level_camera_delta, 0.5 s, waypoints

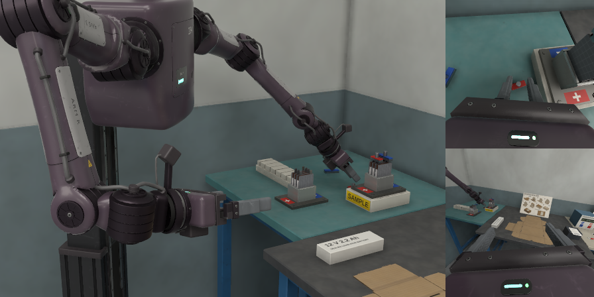R 29 381 941, 77 14 62, 63 -20 -75, 110. L 437 678 1899, 64 75 17, 26 0 -97, 31. Base. Camera 732, 0 29 96, 100 -1 0

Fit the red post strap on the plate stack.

R500500500500500500500 L500524501499499499500 B500500500
